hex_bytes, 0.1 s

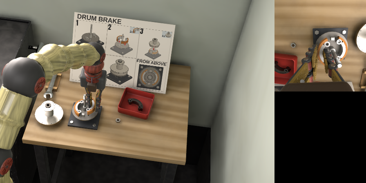R -77 1362 1119, 0 100 0, -100 0 9, 13. Base. Camera 1447, 5 75 66, 100 -7 0

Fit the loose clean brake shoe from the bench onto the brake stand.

8067FE81380080280EFFF800800800
